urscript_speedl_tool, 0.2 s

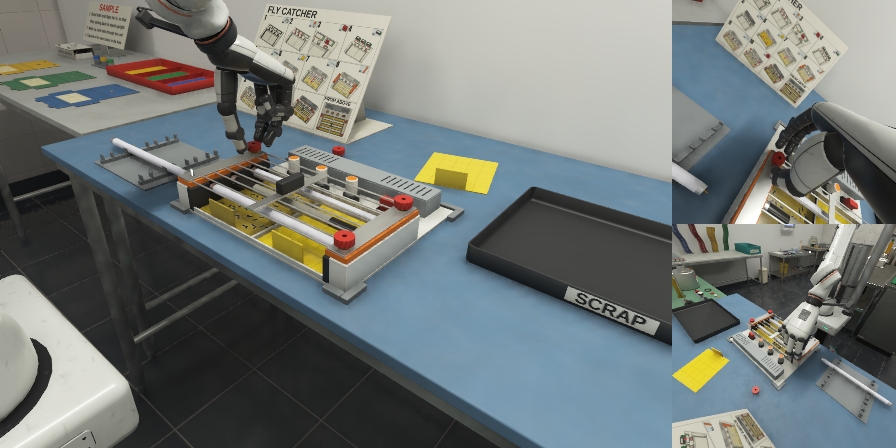R -149 291 804, -1 100 -1, 58 1 81, 34, tips 21 39 176, 34 95 177, 9 94 178, -14 58 94, -31 55 85. Base. Camera 380, 1 50 86, 100 -1 0

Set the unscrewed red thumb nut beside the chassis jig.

speedl(in_tool([0.002, 0.002, -0.001, 0.00, -0.02, 0.83]), a=5)
rq_move(191)
set_thumb([0.000, 0.000, 0.000])
set_index([0.000, 0.000, 0.000])
set_middle([0.000, 0.000, 0.000])
set_ring([0.000, 0.000, 0.000])
set_little([0.000, 0.000, 0.000])
set_base([0.000, 0.000, 0.00])
